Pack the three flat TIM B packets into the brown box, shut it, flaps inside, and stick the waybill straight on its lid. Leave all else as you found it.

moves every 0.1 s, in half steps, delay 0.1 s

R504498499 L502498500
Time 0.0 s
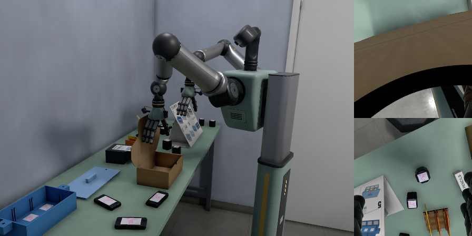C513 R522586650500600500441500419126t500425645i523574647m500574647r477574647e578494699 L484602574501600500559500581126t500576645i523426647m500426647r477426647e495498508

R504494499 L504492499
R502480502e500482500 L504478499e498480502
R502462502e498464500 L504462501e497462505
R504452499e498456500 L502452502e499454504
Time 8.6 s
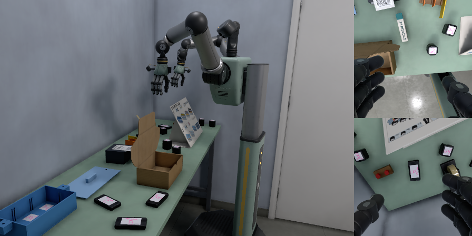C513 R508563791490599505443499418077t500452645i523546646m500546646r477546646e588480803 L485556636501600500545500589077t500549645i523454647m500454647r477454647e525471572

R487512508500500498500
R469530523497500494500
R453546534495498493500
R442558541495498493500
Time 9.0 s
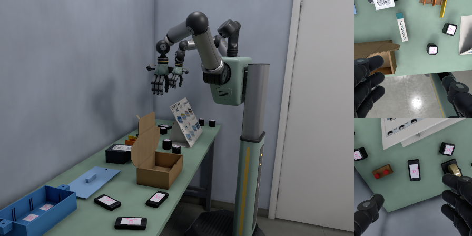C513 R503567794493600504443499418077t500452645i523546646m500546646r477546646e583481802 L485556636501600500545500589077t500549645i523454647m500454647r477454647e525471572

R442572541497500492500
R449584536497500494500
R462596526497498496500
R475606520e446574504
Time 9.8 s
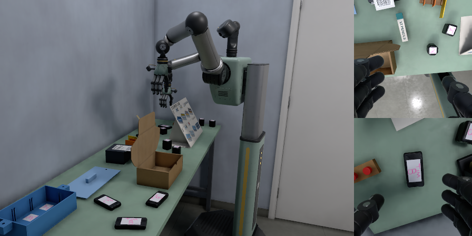C513 R487609805500600500444500417077t500452645i523546646m500546646r477546646e558507801 L485556636501600500545500589077t500549645i523454647m500454647r477454647e525471572

R500558502
R502538502
R500516500
R502504498
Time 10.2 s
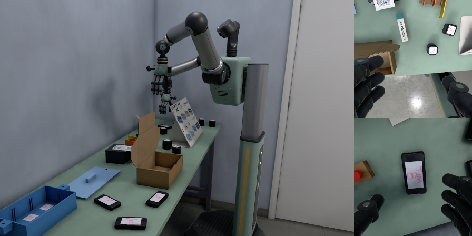C513 R486621806500600500444500417077t500452645i523546646m500546646r477546646e555517802 L485556636501600500545500589077t500549645i523454647m500454647r477454647e525471572

hold
hold
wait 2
R498526502
R494556503
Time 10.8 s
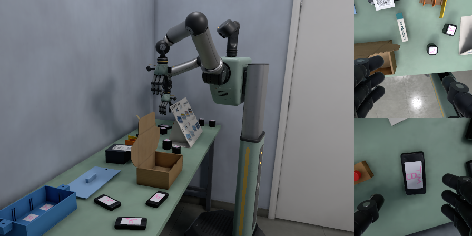C513 R486621805499600500444500417077t500452645i523546646m500546646r477546646e555518802 L485556636501600500545500589077t500549645i523454647m500454647r477454647e525471572

R492578503
R491584505e477568479
R494578503500498500500e479568481
R500566502e483554482
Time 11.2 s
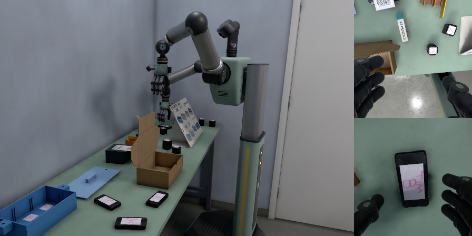C513 R484639806500600500444500417077t500452645i523546646m500546646r477546646e551529799 L485556636501600500545500589077t500549645i523454647m500454647r477454647e525471572

R502552500
R504542499
R504524497
R502506500
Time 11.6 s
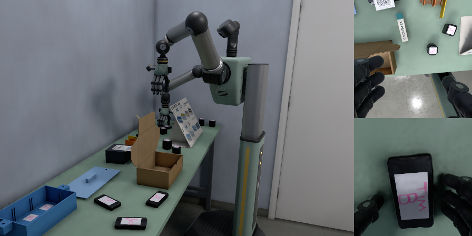C513 R484650806500600500444500417077t500452645i523546646m500546646r477546646e548538796 L485556636501600500545500589077t500549645i523454647m500454647r477454647e525471572

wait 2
Rt500502500i500498500m500498500r500498500
Rt500505500i500495500m500495500r500495500
Rt500509500i500491500m500491500r500491500
Rt500511500i500489500m500489500r500489500
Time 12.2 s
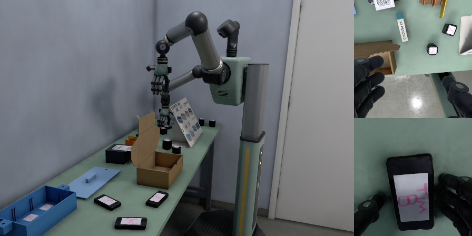C513 R484650806500600500444500417074t500453645i523544646m500544646r477544646e548539796 L485556636501600500545500589077t500549645i523454647m500454647r477454647e525471572

Rt500511500i500488500m500488500r500488500
Rt500507500i500499500m500499500r500499500
Rt500504499i500498500m500498500r500498500
Rt500508498i500497499m500497499r500497499
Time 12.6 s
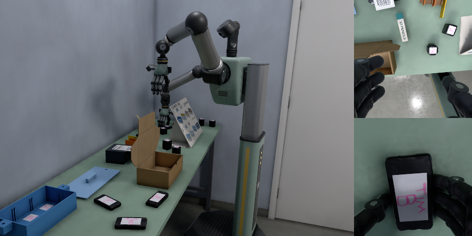C513 R484650806500600500444500417054t500463645i523534647m500534647r477534647e548539796 L485556636501600500545500589077t500549645i523454647m500454647r477454647e525471572

Rt500512498i500492499m500492499r500492499
Rt500511498
R502494500t500513498i500491499m500491499r500491499
R502470500
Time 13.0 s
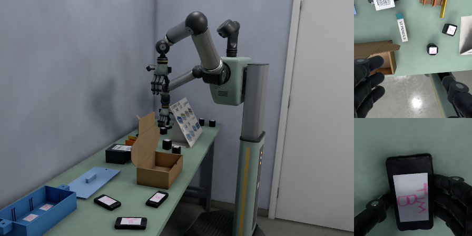C513 R484650806500600500444500417051t500464645i523533646m500533646r477533646e548539796 L485556636501600500545500589077t500549645i523454647m500454647r477454647e525471572

R502440500
R502408500
R504388499
R504374499e516424510
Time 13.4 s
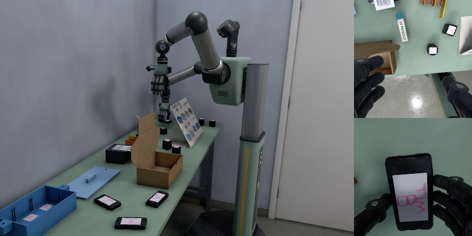C513 R483635806500600500444500417051t500464645i523533646m500533646r477533646e550531799 L485556636501600500545500589077t500549645i523454647m500454647r477454647e525471572

R504368497500498500500e515422504
R502368498e512426496
R502370500
R502370500500498498500e503424479
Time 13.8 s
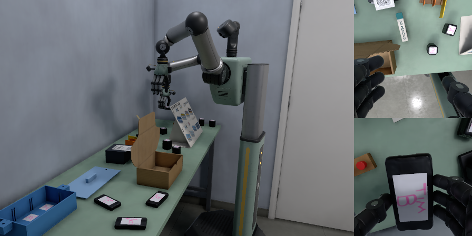C513 R483607806499600500445500416051t500464645i523533646m500533646r477533646e555514801 L485556636501600500545500589077t500549645i523454647m500454647r477454647e525471572

R503372493e501416469
R504374473500496500500e502414463
R504384449500496500500e506418459
R505410414500496498500e504430459
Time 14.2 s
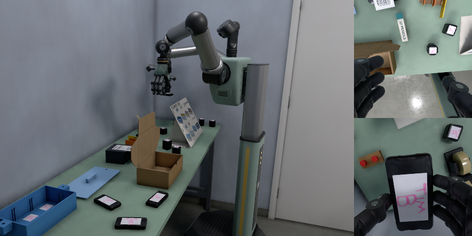C513 R484579802499600500447500415051t500464645i523533646m500533646r477533646e558496797 L485556636501600500545500589077t500549645i523454647m500454647r477454647e525471572

R507442388500494498500e500444462
R507468373500494498500e496458464
R506484372500494500500e489474467
R506488370498494500500e483484468
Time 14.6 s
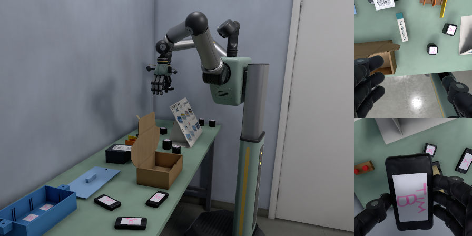C513 R485568777500600501450501413051t500464645i523533646m500533646r477533646e560483789 L485556636501600500545500589077t500549645i523454647m500454647r477454647e525471572

R506488372498494500500e479476457
R507488388e479474455
R506490406500496500500
R504494435
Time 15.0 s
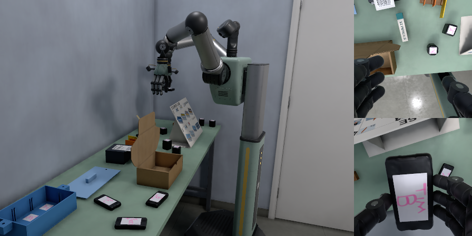C513 R486566751500600501454501411051t500464645i523533646m500533646r477533646e557477780 L485556636501600500545500589077t500549645i523454647m500454647r477454647e525471572

R504496463
R504498485
hold
hold
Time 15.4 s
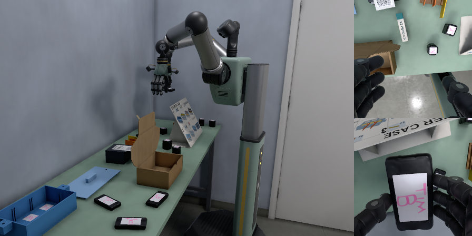C513 R486565743500600501455500411051t500464645i523533646m500533646r477533646e554476776 L485556636501600500545500589077t500549645i523454647m500454647r477454647e525471572

hold
hold
B498503501
B494509502
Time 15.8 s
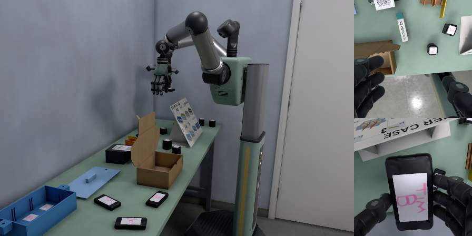C513 R486565743500600500455500411051t500464645i523533646m500533646r477533646e554477776 L485556635501600500545500589077t500549645i523454647m500454647r477454647e525471572

B489515503
B485521504
B481527506
B476532508
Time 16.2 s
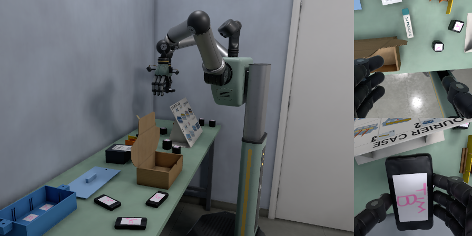C513 R487565734500600500456500410051t500464645i523533646m500533646r477533646e554476769 L487556626501600500544500590077t500549645i523454647m500454647r477454647e527471564

B473537509
B470541509
B467546510
B464549511
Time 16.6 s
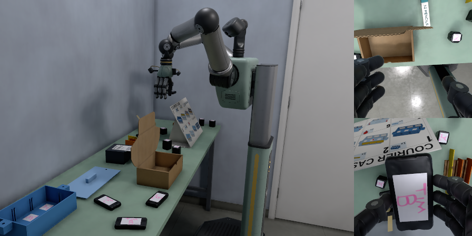C513 R489565710500600500458500409051t500464645i523533646m500533646r477533646e555476748 L492556602501600500541500591077t500549645i523454647m500454647r477454647e533471543

B463552512
B461554513
B459556513
B458557513
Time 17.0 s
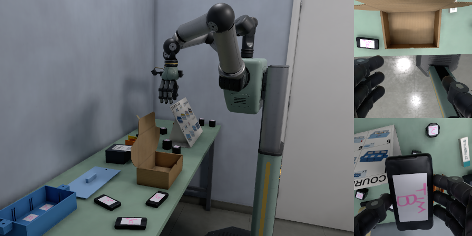C513 R492565677500600500461500408051t500464645i523533646m500533646r477533646e557476719 L499556569501600500538500592077t500549645i523454647m500454647r477454647e542471513

B458558513
B459557513
B459556512
B461554512
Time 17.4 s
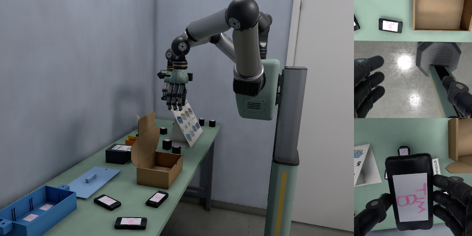C513 R498565641500600500465500406051t500464645i523533646m500533646r477533646e560476686 L509556534501600500534499594077t500549645i523454647m500454647r477454647e554471480

B462551512
B464548511
B467545510
B470542510
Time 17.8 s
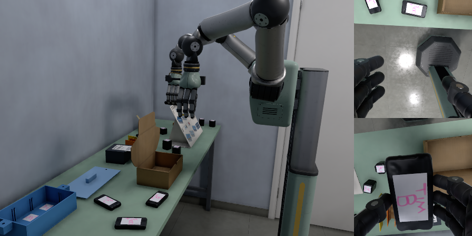C513 R504565611500600500468500405051t500464645i523533646m500533646r477533646e565477657 L518556504501600500531499595077t500549645i523454647m500454647r477454647e566471451

B474536509
B478532507
B481527506
B485521505
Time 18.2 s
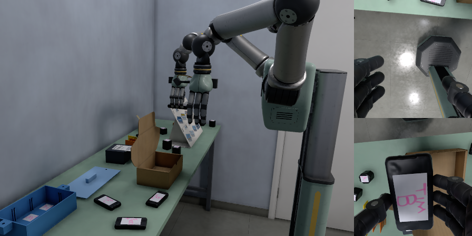C513 R508565589500600500471500404051t500464645i523533646m500533646r477533646e568477636 L525556483501600500529499596077t500549645i523454647m500454647r477454647e575471430

B489514503
B494508501
hold
hold
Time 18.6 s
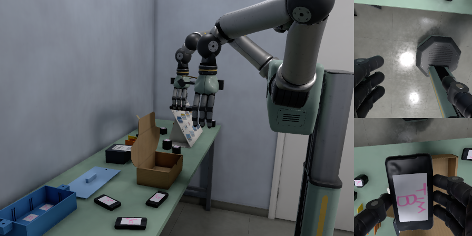C513 R510565582500600500472500404051t500464645i523533646m500533646r477533646e570477628 L528556476501600500528499596077t500549645i523454647m500454647r477454647e579471421

hold
hold
hold
hold
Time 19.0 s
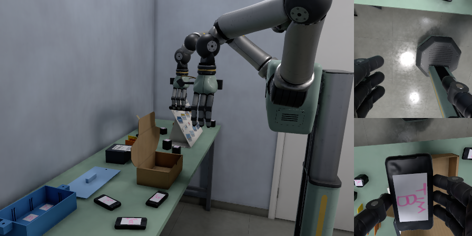C513 R510565583500600500472500404051t500464645i523533646m500533646r477533646e570477627 L528556477501600500528500596077t500549645i523454647m500454647r477454647e579471421

hold
hold
hold
hold
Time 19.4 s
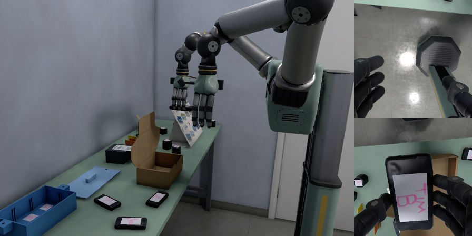C513 R510565582500600500472500404051t500464645i523533646m500533646r477533646e570477627 L528556476501600500528500596077t500549645i523454647m500454647r477454647e579471421

hold
L504498499
L502498498502496502500
L499498496504492501500
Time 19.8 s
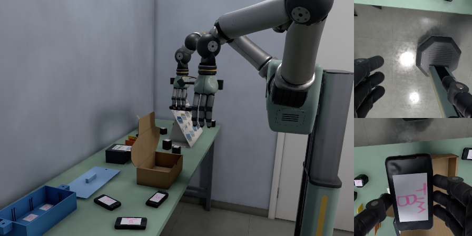C513 R510565582500600500472500404051t500464645i523533646m500533646r477533646e570477627 L528556476501600500528499596077t500549645i523454647m500454647r477454647e579471421

L499498494506490501500
L497496492506488501500e508510489
L496496490508486501500e512510488
L496498490510482500500e511518480
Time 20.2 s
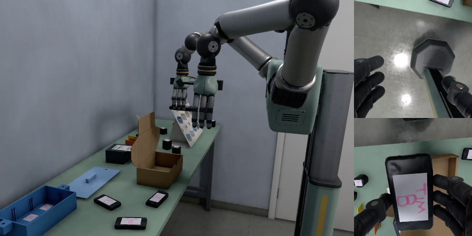C513 R510565582500600500472500404051t500464645i523533646m500533646r477533646e570477627 L527555474500600505519495598077t500549645i523454647m500454647r477454647e581474418

L496500488512480500500e510528476
L494502487514478500500e512532474
L492504487514476500500e512536470
L492504489516476500500e510540470
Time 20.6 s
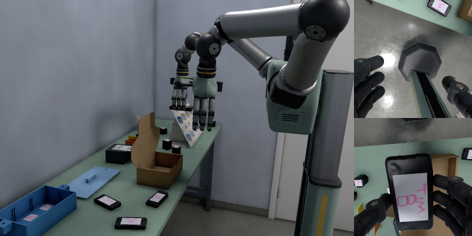C513 R510565582500600500472500404051t500464645i523533646m500533646r477533646e570477627 L525556472498599515503485599077t500549645i523454647m500454647r477454647e584480412

L491508491518474499500e510546470
L491510493520474497500e506550473
L490512498521474495500
L488514502521474493500
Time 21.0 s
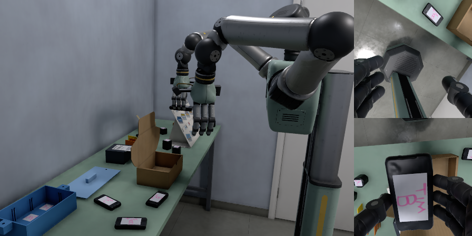C513 R510565582500600500472500404051t500464645i523533646m500533646r477533646e570477627 L522558470496596529484471594077t500549645i523454647m500454647r477454647e587491405

L489518506521476491500e490560477
L488520512522476488500e484568478
L487522520522478488500e477568485
L486522526520482487500e470566488
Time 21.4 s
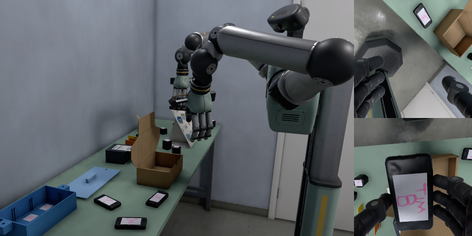C513 R510565582500600500472500404051t500464645i523533646m500533646r477533646e570477627 L519563472496589545464457583077t500549645i523454647m500454647r477454647e586504400

L485522535520484485500e463564494
L486522541518484483500e456562501
L485522547516486483500e450562506
L486520551511490482500e443550511
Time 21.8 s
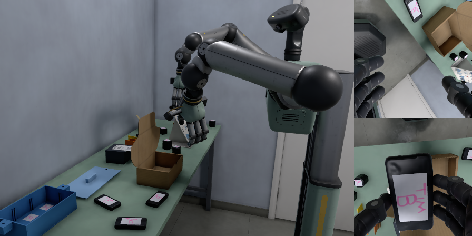C513 R510565582500600500472500404051t500464645i523533646m500533646r477533646e570476628 L515568480500582557449451571077t500549645i523454647m500454647r477454647e579518398

L487518557509492482500e438542518
L489516560507494483500e441536521
L489512560503496483500e435528526
Re497498496 L491512560500496484500e432514533
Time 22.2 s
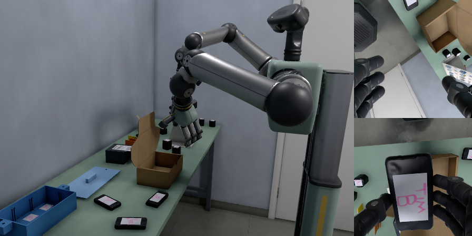C513 R510565582500600500472500404051t500464645i523533646m500533646r477533646e570477628 L511572493508578563439454564077t500549645i523454647m500454647r477454647e566528402

L491510558494496487500e435504534
L492506556490496487500e435492540
L492506552488496488500e438482544
L491506546486496490500e442478545
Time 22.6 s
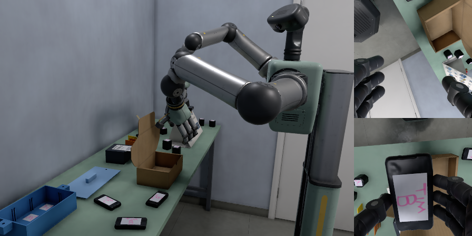C513 R510565582500600500472500404051t500464645i523533646m500533646r477533646e571476627 L508574505515580559432465565077t500549645i523454647m500454647r477454647e552529409

L492504540483496493500e446468545
L491502532481494497500e456458543
L488500524478492499500e460454543
L484498517478492499500e464450544
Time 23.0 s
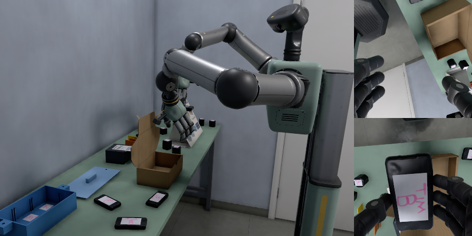C513 R510565583500600500472500404051t500464645i523533646m500533646r477533646e571476627 L505576512517586548428477566077t500549645i523454647m500454647r477454647e541522418

L481496509476490502500e470448543
L480494501476488504500e478444542
L479490495477486506500e486444539
L476486492477486508500e490444538
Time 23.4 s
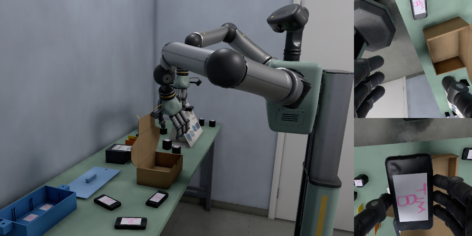C513 R510565583500600500472500404051t500464645i523533646m500533646r477533646e571476627 L500575513513593534423488563077t500549645i523454647m500454647r477454647e535510427

L478486487477486510500e494444537
L477484483479486509500e499446533
L477482481481486509500e501450530
L477480479483486509500e502456528
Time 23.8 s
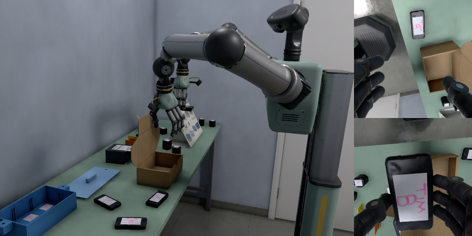C513 R510565582500600500472500404051t500464645i523533646m500533646r477533646e571476627 L494572509504598519417493555077t500549645i523454647m500454647r477454647e534498433

L479478479485486510500e506460525
L481480481485486510500e508464523
L485480482487488508500e505468521
L489482483491492507500e505474517
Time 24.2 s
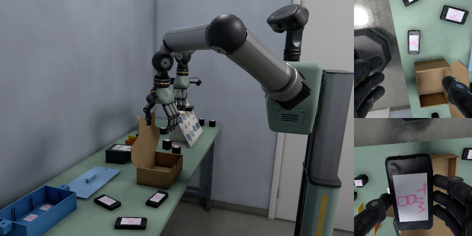C513 R510565582500600500472500404051t500464645i523533646m500533646r477533646e571476627 L489568503496600508412493547077t500549645i523454647m500454647r477454647e536489438

L492484487493494505500e504480514
L493488491495494505500e502484514
L495492495494496503500
L500494498496498503500
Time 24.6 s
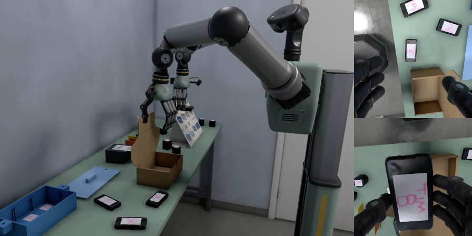C513 R510565582500600500472500404051t500464645i523533646m500533646r477533646e571476627 L486566500492600502410492543077t500549645i523454647m500454647r477454647e537484440

hold
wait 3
L504498501
hold
hold
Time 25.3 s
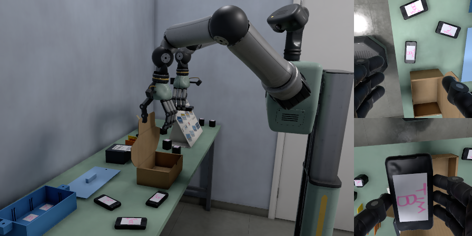C513 R510565582500600500472500404051t500464645i523533646m500533646r477533646e571476627 L486565500492600501410492543077t500549645i523454647m500454647r477454647e537484441

R494520499 L503520506
R481546495 L504544510500500498500
R468576491 L500560514499500496500
R458594488 L498566514499500496500
